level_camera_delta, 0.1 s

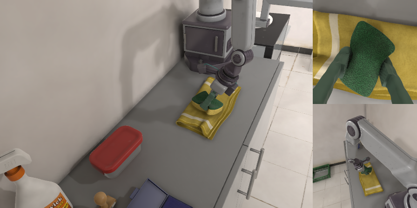R 123 560 657, -38 90 21, 60 6 80, 43. Camera 1434, -7 64 76, 99 11 0

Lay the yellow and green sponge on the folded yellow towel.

R500509500500500500499
